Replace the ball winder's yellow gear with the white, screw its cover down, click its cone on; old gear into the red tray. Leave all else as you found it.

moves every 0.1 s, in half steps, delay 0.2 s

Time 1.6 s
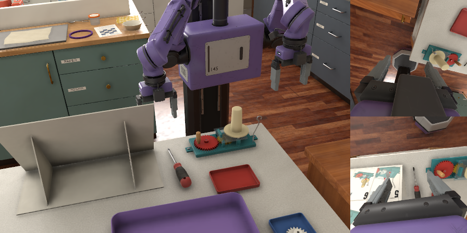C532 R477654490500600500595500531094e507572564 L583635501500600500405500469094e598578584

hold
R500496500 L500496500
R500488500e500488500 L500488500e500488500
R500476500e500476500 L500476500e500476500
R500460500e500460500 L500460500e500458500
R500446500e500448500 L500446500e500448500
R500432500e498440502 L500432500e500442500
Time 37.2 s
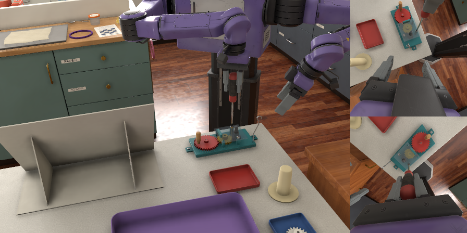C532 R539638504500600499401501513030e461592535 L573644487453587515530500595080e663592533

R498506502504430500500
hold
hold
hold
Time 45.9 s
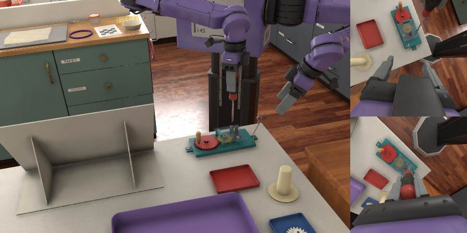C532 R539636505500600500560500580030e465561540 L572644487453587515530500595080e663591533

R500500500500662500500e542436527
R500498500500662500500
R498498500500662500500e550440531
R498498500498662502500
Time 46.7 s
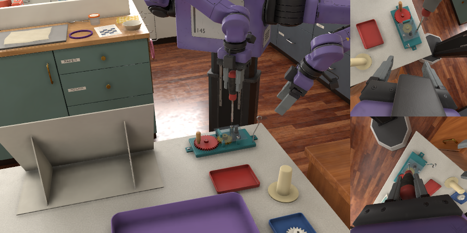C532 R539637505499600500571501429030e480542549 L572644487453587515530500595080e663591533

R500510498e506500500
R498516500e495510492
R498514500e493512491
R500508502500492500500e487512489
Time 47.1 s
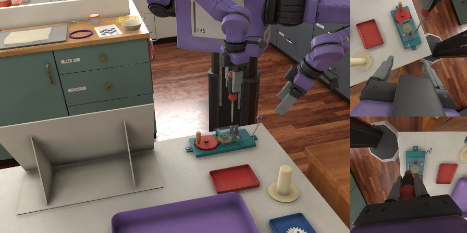C532 R539637505499600501538501407030e483540551 L573644487453587515530500595080e663591533

R500506502500452500500e469526480
R500506502500406500500
R498506500500366500500e442554464
R498506500502346498500
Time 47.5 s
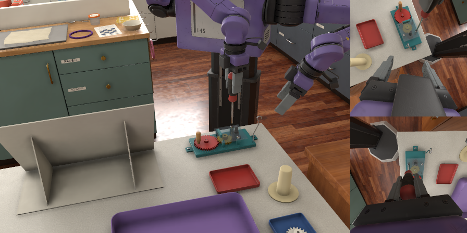C532 R539638505499600500547500411030e480543549 L573644487453587515530500595080e663591533

R498506500502338498500e438568462
R500506500502336498500
R500506500502336498500
R500506500502336498500
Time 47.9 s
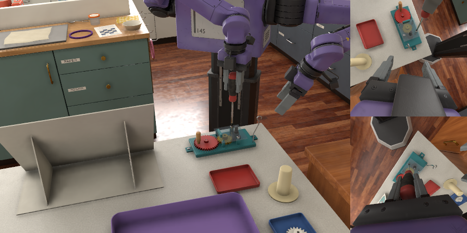C532 R539638505499600499595501469030e472551544 L572644487453587515530500595080e663591533

R500506500502336498500e460570475
R500506502502334498500
R500506502502334498500e461582477
R500506502502334498500
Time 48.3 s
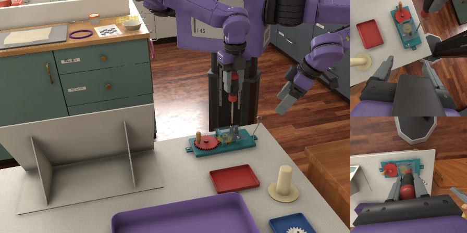C532 R539638505499600499586502551030e466560540 L573644487453587515530500595080e663591533

R500506502504336498500e473586480
R500508502504336498500
R500508502504336500500e483582487
R500508502504334500500e489580489
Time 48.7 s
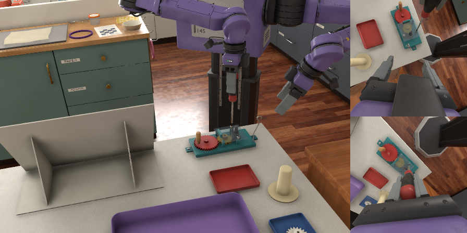C532 R539638505500600498517502599030e462571537 L572644487453587515530500595080e663591533

R500506502504334500500e491584491
R500506502504334500500
R500508502504336500500e500582496
R500508502504336500500e506576496
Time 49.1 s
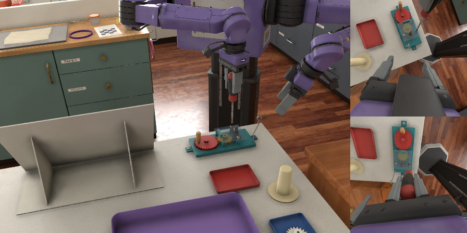C532 R539638505500600498436501577030e460582536 L573644487453587515530500595080e663591533

R500508502504336500500e508576499
R498508502504342500500e510572501
R498508502504382500500
R498508502504428500500
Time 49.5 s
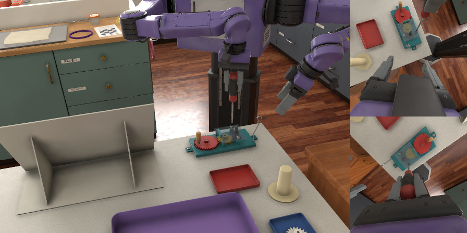C532 R539638505500600499400500503030e461593535 L573644487453587515530500595080e663591533

hold
hold
hold
hold
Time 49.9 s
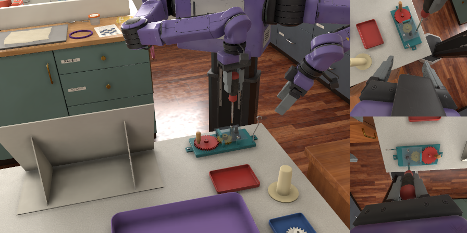C532 R539638505500600499407500463030e462597536 L573644487453587515530500595080e663591533

R498498502
R498490502
hold
R498488504502508500500
R500494504500548500500e496478500
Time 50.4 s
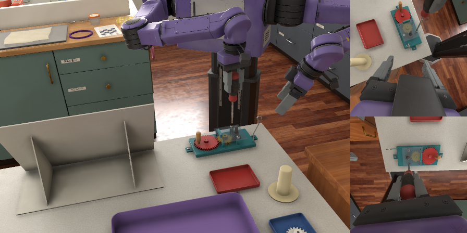C532 R539637504501600500407500462030e462596535 L573644487453587515530500595080e663591533

R500496502500594500500
R500500500500634500500e492448499
R500500500500652500500
R498500500500660500500e494436504
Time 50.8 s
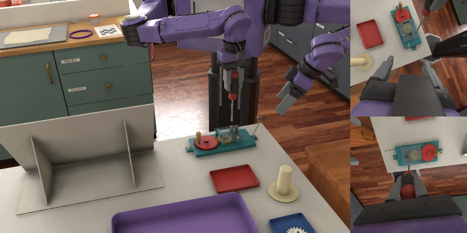C532 R539636505500600501401500488030e461591535 L572644487453587515530500595080e663591533

R498498500500662500500
R498498500500662500500e504430506
R500498500500662500500
R500498500500662500500e509430511
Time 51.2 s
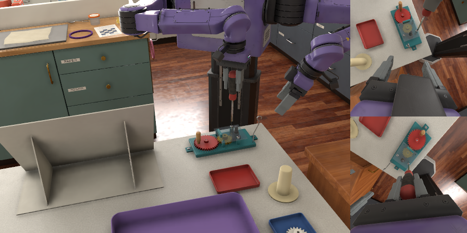C532 R539636505501600500424500566030e460580536 L573644487453587515530500595080e663591533

R500498502500662500500
R500498500500662500500e515430515
R500498500500662500500
R500498500500662500500e525432518
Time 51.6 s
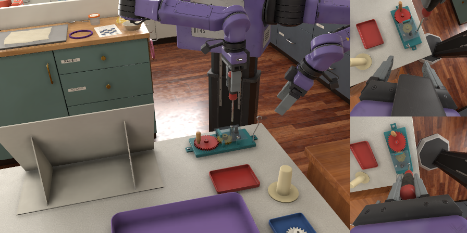C532 R539636505501600500500500600030e462569538 L573644487453587515530500595080e663591533

R500498500500662500500
R500500500500662500500e535432522
R500498500500664500500e538432527
R500498500500664500500
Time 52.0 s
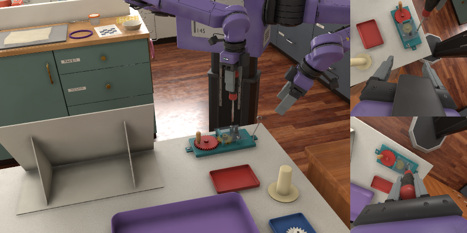C532 R539636505500600500575500566030e467558541 L572644487453587515530500595080e663591533

R500498500500662500500e548436531
R498498500500662500500
R498500500498662500500e556442534
R498500500498662502500
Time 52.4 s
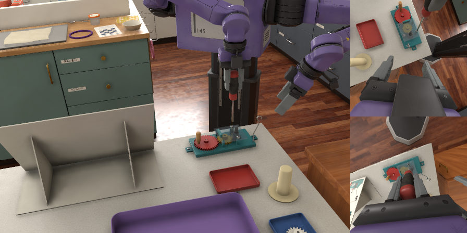C532 R539636505500600500599500486030e474548545 L572644487453587515530500595080e663591533

R498500498498654502500e552458532
R500500498500616500500e531478518
R500502498
R500508500e498506496
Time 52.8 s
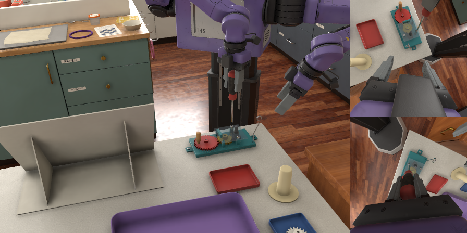C532 R539636505499600500556501417030e482541550 L573644487453587515530500595080e663591533

R498514500e497510492
R498514502
R500510502500492500500
R500506502500452500500
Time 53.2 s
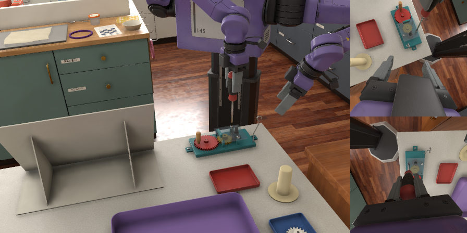C532 R539638505500600500538501407030e482542550 L572644487453587515530500595080e663591533

R500506500500406500500e466532476
R500506500500366500500
R498506500502346500500e440560462
R498506500502338498500
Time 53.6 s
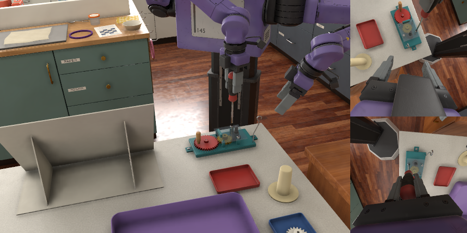C532 R539638505499600500560500420030e478544548 L573644487453587515530500595080e663591533

R498506500502336498500
R500506500502336498500
R500506500502334498500e458566473
R500506500502334498500e458572473
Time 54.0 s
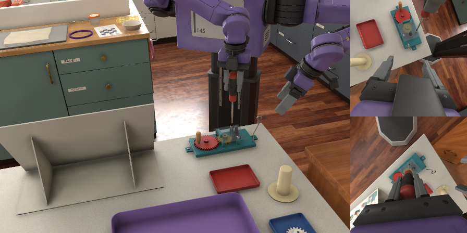C532 R539638505499600499600501490030e471553543 L572644487453587515530500595080e663591533

R500506502502334498500
R500506502502336498500e461580477
R500506502502336498500
R500506502502336498500e473586480
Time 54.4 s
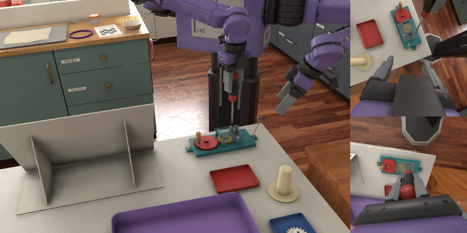C532 R539638505499600499572501569030e465562539 L573644487453587515530500595080e663591533

R500506502504334498500
R500506502504334500500e483586485
R500506502504334500500
R500506502504336500500e495580490
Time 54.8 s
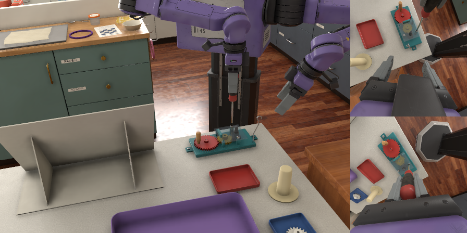C532 R539637505500600498496502600030e461573537 L573644487453587515530500595080e663591533

R500506502504336500500
R500506502504336500500e498578494
R500508502504334500500
R500508502504334500500e506580498
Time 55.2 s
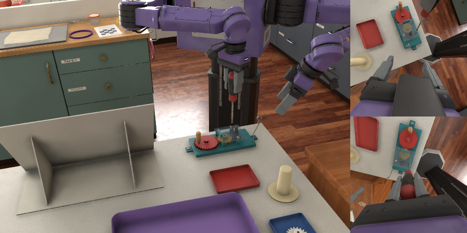C532 R539637505500600498422501562030e460584536 L573644487453587515530500595080e663591533

R498508502504342500500e508574501
R498508502504382500500e510560501
hold
hold
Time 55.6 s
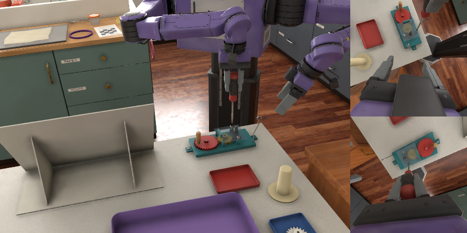C532 R539637505500600499401500483030e461594535 L573644487453587515530500595080e663591533

hold
hold
hold
R498498502
